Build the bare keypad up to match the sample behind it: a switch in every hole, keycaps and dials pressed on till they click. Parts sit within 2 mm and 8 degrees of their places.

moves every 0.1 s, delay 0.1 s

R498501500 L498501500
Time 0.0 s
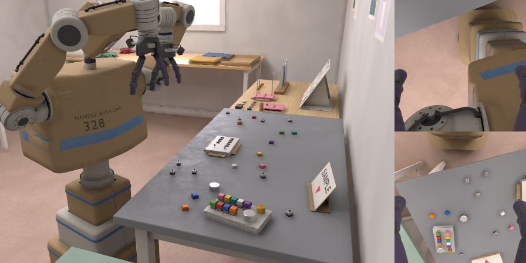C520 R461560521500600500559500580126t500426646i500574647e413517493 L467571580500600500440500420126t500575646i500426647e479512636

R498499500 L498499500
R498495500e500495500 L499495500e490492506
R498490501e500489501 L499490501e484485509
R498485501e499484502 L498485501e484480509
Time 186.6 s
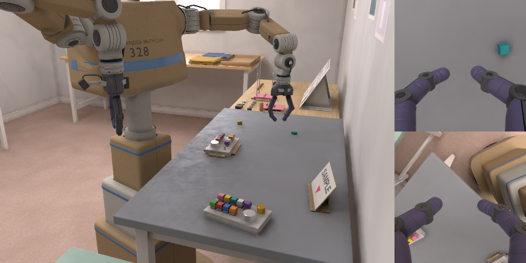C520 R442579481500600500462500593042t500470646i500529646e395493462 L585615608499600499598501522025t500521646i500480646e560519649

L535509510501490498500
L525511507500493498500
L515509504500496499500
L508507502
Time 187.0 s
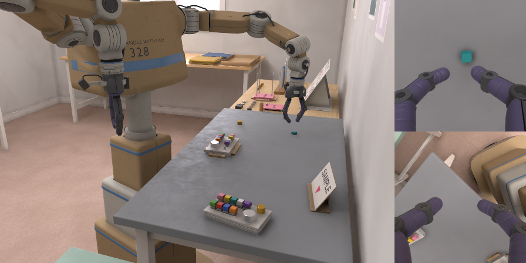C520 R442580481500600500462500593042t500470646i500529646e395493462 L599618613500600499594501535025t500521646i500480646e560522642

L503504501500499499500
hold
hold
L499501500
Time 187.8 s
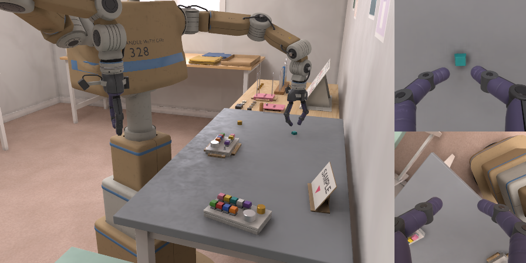C520 R442580481500600500462500593042t500470646i500529646e395493462 L600622613500600499593500536025t500521646i500480646e560525639

L500522500
L499516500
L499511501
L499506500
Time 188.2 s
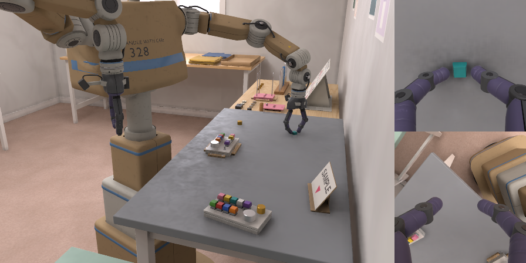C520 R442580481500600500462500593042t500470646i500529646e395493462 L601631613500600500593500536025t500521646i500480646e559531635

hold
Lt500501500
L499502500500500500500
Lt500496500i500504500
hold
L499502500500501500500t500495500
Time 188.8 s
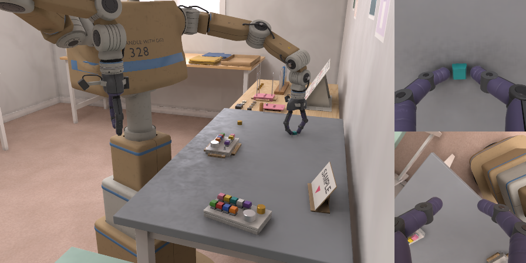C520 R442580481500600500462500593042t500470646i500529646e395493462 L601631613500600500593500536022t500520646i500481646e559532635

Lt500495500i500504500
Lt500495500i500504500
Lt500495500i500504500
Lt500499500i500501500
Lt500489495i500516493
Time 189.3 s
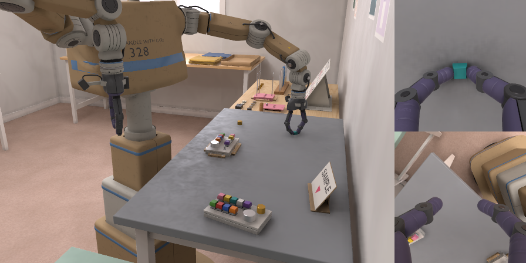C520 R442580481500600500462500593042t500470646i500529646e395493462 L601631613501600500594499535014t500515647i500485647e559532635

L497502500t500478488i500531483
L498496500t500471484i500539475
L497488500t500473485i500537476
L491476497500502500500t500473485i500538476
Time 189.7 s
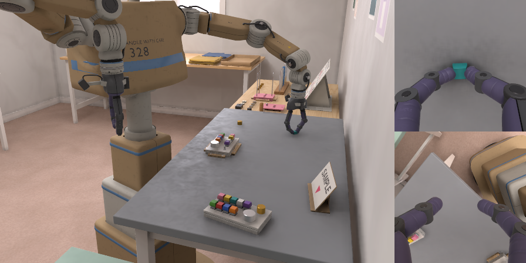C520 R442580481500600500462500593042t500470646i500529646e395493462 L601630613501600500594499535009t500513645i500487645e559532635

L482468493500504500500
L471471488500508501500
L461481483500511501500
L453487478500513501500
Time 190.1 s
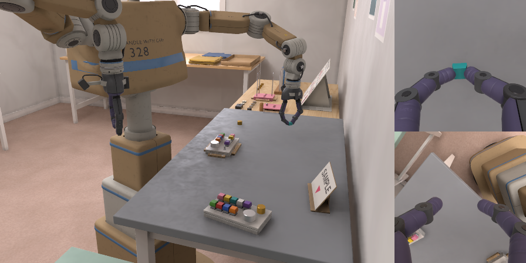C520 R442580481500600500462500593042t500470646i500529646e395493462 L592618609501600500596499527009t500513645i500487645e560523643

L448490476500514501500e500491501
L446494476500515501500
L446499476500515501500
L446501475500515501500
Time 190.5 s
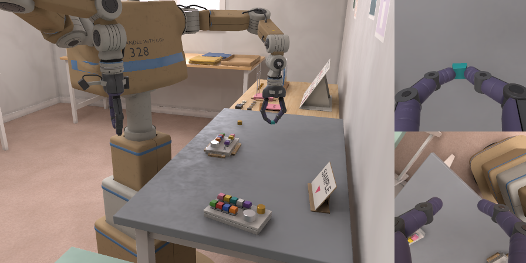C520 R442580481500600500462500593042t500470646i500529646e395493462 L570614598501600500600499506009t500513645i500487645e560520645

L446501475500514501500
L447501476500514501500
L446501475500515501500e497501461
L451502477500514501500
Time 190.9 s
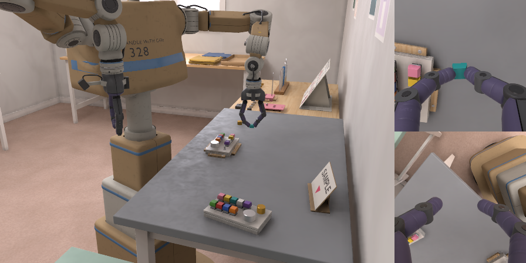C520 R442580481500600500462500593042t500470646i500529646e395493462 L547615587501600500599499485009t500513645i500487645e560521634

L457503481500512500500
L466503486500509500500
L476503490500506501500
L485503493500504501500
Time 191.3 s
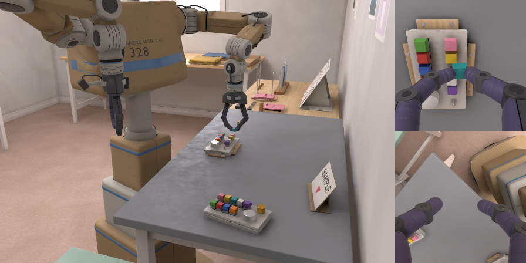C520 R441580481500600500462500593042t500470646i500529646e395493462 L531615579501600500595499469009t500513645i500487645e558522618

L491503496500503501500
L495502499
hold
hold
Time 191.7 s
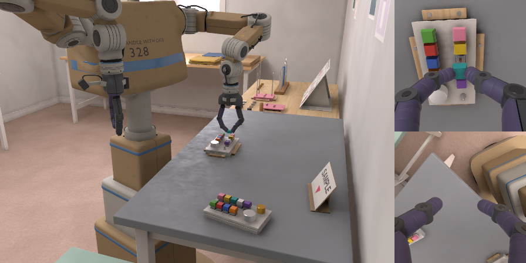C520 R442580481500600500462500593042t500470646i500529646e395493462 L527616577500600500594500466009t500513645i500487645e556523614

hold
L500507501
L501513501500499500500
L501515501
L500514501
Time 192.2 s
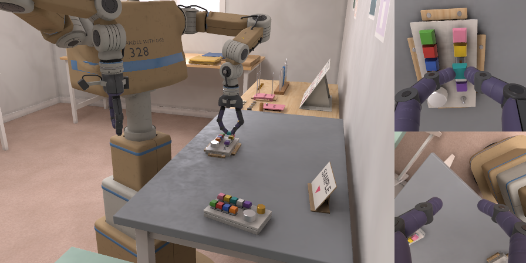C520 R441580481500600500462500593042t500470646i500529646e395493462 L527619577500600500594501466009t500513645i500487645e556525614

L499511501
L499508500
L500508501
L500509501499500499500
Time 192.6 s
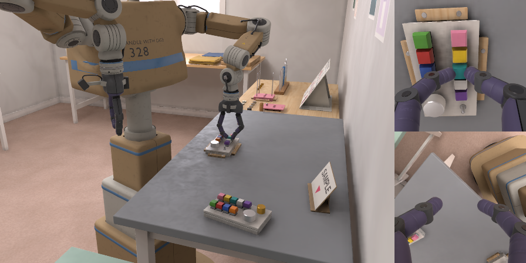C520 R441580481500600500462500593042t500470646i500529646e395493462 L527623577500600500594500466009t500513645i500487645e556529614

L499509501
L499511501
L500510501
hold
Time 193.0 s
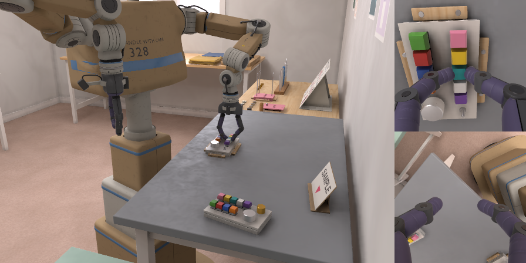C520 R441580481500600500462500593042t500470646i500529646e395493462 L528625577501600499594499466009t500512645i500486645e555530614

hold
L499506502t500480490i500531484
L499503502t500493497i500512496
L499501502t500501500i500499500
L499498501t500503500i500497500
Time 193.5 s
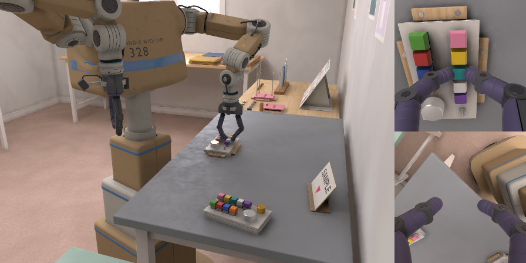C520 R441580481500600500462500593042t500470646i500529646e395493462 L528625577500600499594499466010t500513645i500486646e556530614

L500491501t500504500i500496500
L500485502
L501484510500498500500t500503500
L504486519501496500500t500503501i500498501e507485516
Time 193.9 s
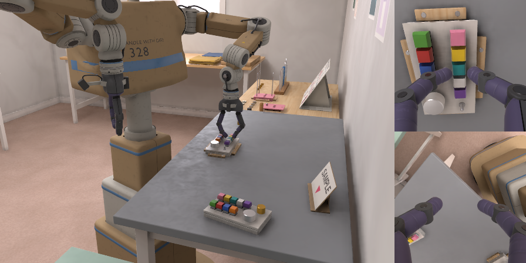C520 R442580481500600500462500593042t500470646i500529646e395493462 L528621577501600499594499466018t500517645i500482646e556527615

L508488531500493500500t500503501i500498501
L511491543500491500500
L513496553500489500500t500502500
L515499557501488501500t500501500i500499500
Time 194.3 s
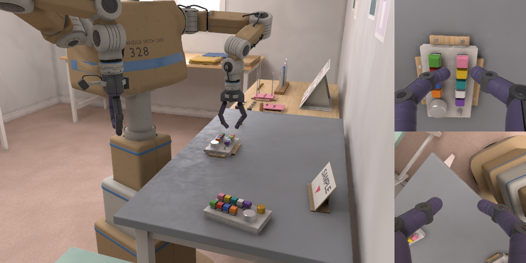C520 R441580481500600500462500593042t500470646i500529646e395493462 L531615590501600499597499476023t500520646i500480647e560522627

L515501559501488501500
L515501560500487500500
L515501559500487500500
L514502559501488500500
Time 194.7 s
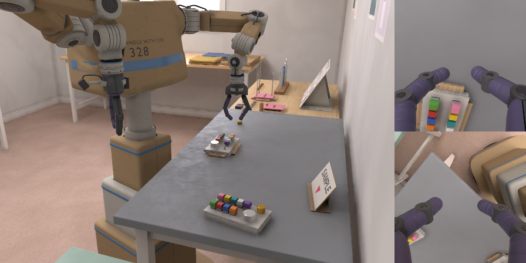C520 R442580481500600500462500593042t500470646i500529646e395493462 L537615615500600499600500494025t500521646i500479647e558522658

L513504554501489500500
L512507549501489500500
L509509537500492499500
L506510527500494499500
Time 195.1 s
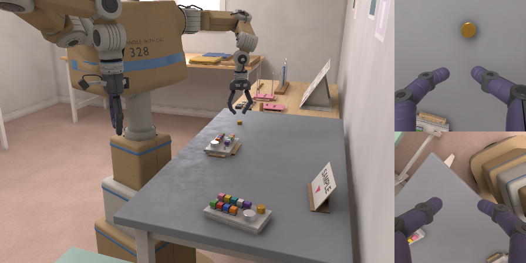C520 R442579481500600500462500593042t500470646i500529646e395493462 L543616638500600500599500511025t500521646i500479647e543522685

L503509517
L502507510501498500500
L500504505
hold
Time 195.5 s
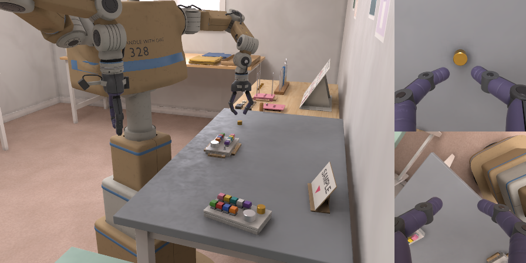C520 R442580481500600500462500593042t500470646i500529646e395493462 L545619646500600500599500517025t500521646i500479647e538522691

hold
hold
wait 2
L499501499
hold
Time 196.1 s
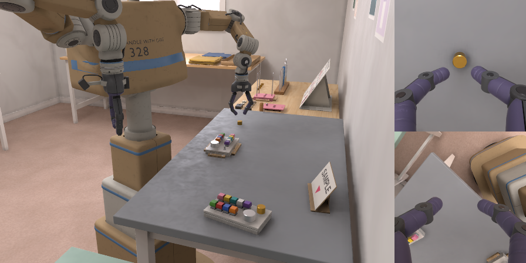C520 R442580481500600500462500593042t500470646i500529646e395493462 L545620647500600500598500517025t500521646i500479647e537522691

hold
L499500500
hold
L499502500t500503500i500497500
L499508500
L499514500
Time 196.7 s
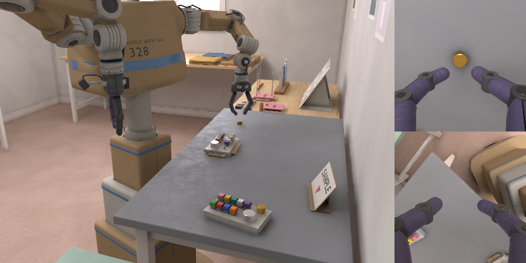C520 R442580481500600500462500593042t500470646i500529646e395493462 L545620646500600500598500517026t500522646i500479647e538522691

L499518500
L499520500
L499517501
L499512501
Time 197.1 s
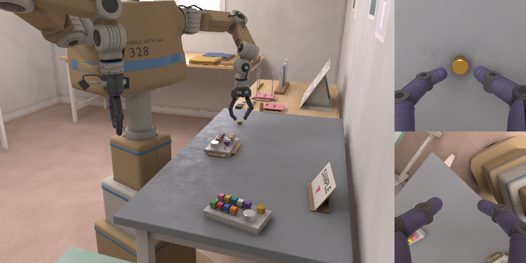C520 R442580481500600500462500593042t500470646i500529646e395493462 L545627646500600501598500517031t500524646i500476647e541524688

hold
hold
hold
L499501500t500496500i500505500
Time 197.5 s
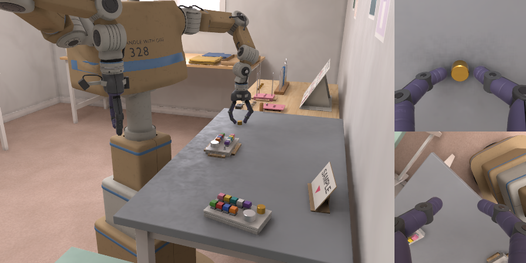C520 R442580481500600500462500593042t500470646i500529646e395493462 L545630646500600500598500517031t500524646i500476647e541525687

L499501500499499500500
Lt500496500i500505500
Lt500496500i500505500
Lt500496500i500505500
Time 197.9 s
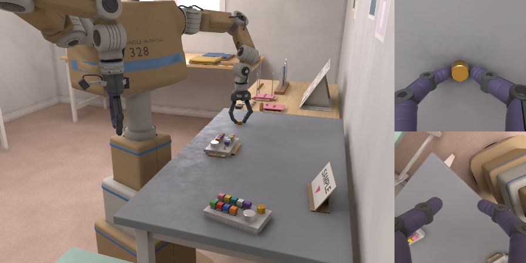C520 R442580481500600500462500593042t500470646i500529646e395493462 L545630646500600500598500518021t500519646i500482647e541525687

Lt500496501i500505500
Lt500495498i500509496
L499500500t500484493i500525488
L499495500t500475486i500538477
L499488499t500472485i500539475
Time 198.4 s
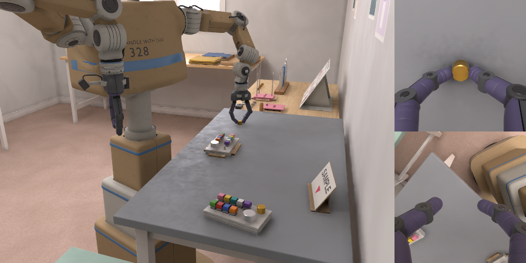C520 R442580481500600500462500593042t500470646i500529646e395493462 L545630646500600500598500518016t500517646i500484646e541524687

L497477492t500472485i500540475
L495468484
L491470472
L488476461501500500500t500474486
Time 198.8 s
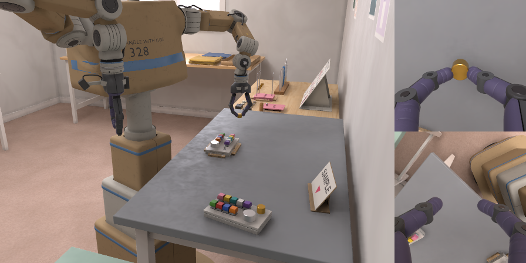C520 R442579481500600500462500593042t500470646i500529646e395493462 L544619641500600499598500518014t500515645i500485646e540523688

L486483453
L485487448e536494437
L484493446e531490428
L484497446e523490426
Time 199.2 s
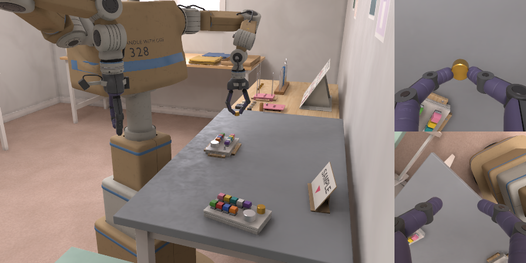C520 R442580481500600500462500593042t500470646i500529646e395493462 L538611620500600500598500518014t500516645i500485646e554522669

L483500446e514493428
L483500445t500476488i500537478e506492428
L484500447t500475487i500538477e498493436
L484500447499501500500i500537478e492496441
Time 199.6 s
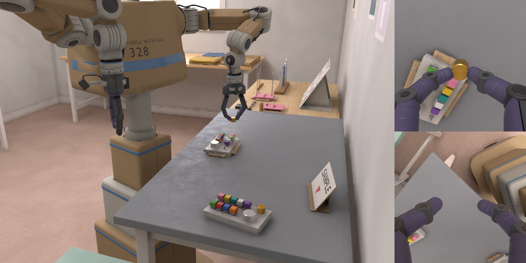C520 R442580481500600500462500593042t500470646i500529646e395493462 L532611597500600501598500518014t500516645i500485646e560518637

L484501448i500538477e488500446
L484501448t500476488i500537478e485500450
L485501452t500475487i500539477
L487502458t500473486i500540475
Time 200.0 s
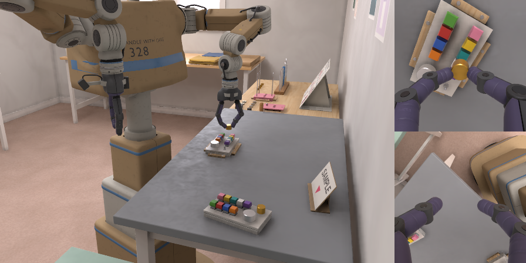C520 R442580481500600500462500593042t500470646i500529646e395493462 L525611574500600501598500517014t500516645i500485646e556517612

L490503467
L493503476
L495503485
L497502492t500476488i500537478
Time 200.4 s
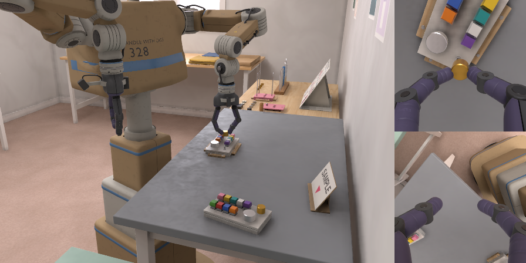C520 R441580481500600500462500593042t500470646i500529646e395493462 L522612560500600500598500517014t500515645i500485646e549518599

Lt500481492i500530485
Lt500488495i500521491
Li500520492
Lt500488495
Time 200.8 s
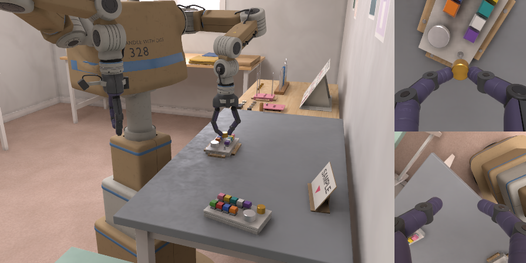C520 R441580481500600500462500593042t500470646i500529646e395493462 L521612559500600500598500517015t500516645i500485646e548519597

hold
hold
L500501502
hold
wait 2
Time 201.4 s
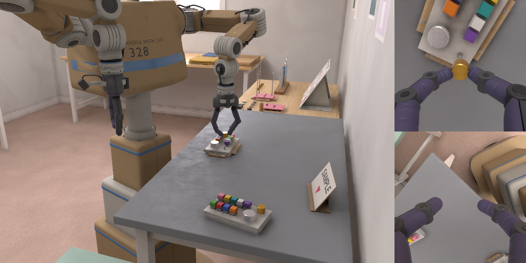C520 R441580481500600500462500593042t500470646i500529646e395493462 L521612559500600500598500517015t500516645i500484647e548519598

L499509501
L499517501
L499518500
L500515500
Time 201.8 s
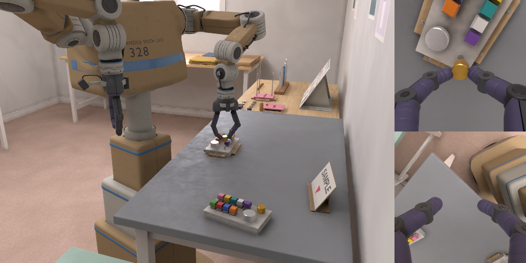C520 R441580481500600500462500593042t500470646i500529646e395493462 L521617559500600500598500517015t500516645i500484647e548521597

L500512501
L499508501
L499507501
L500506501
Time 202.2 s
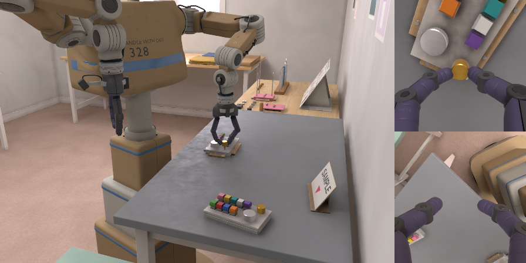C520 R441580481500600500462500593042t500470646i500529646e395493462 L521621559500600500598500517015t500516645i500484647e547525597

L500504501
hold
hold
hold
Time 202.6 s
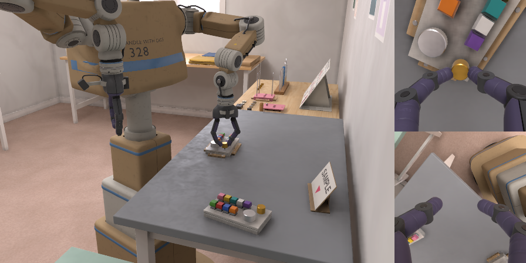C520 R441580481500600500462500593042t500470646i500529646e395493462 L521623559500600500598500517015t500516645i500484647e547526596

L500503501
L500506501
L499506501
L499504501
